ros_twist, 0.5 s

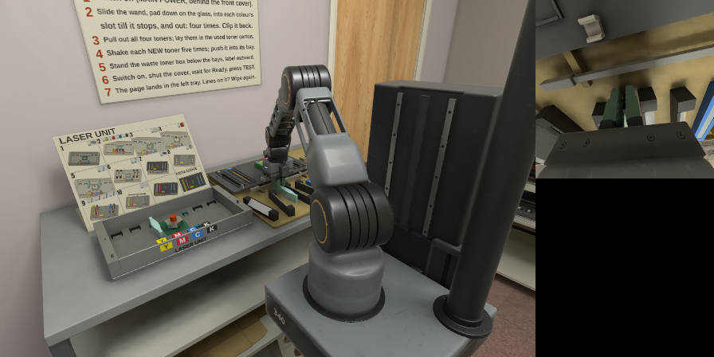R -137 -496 27, 0 -1 -100, -100 1 0, 8. Base. Camera 428 312 495, -50 -77 -40, -83 55 -4

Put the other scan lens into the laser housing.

twist: {linear: {x: -0.001, y: 0.000, z: 0.057}, angular: {x: 0.00, y: 0.00, z: 0.00}}
gripper: {position: 0.005}
cmd_vel: {linear: {x: 0.000, y: 0.000}, angular: {z: 0.000}}
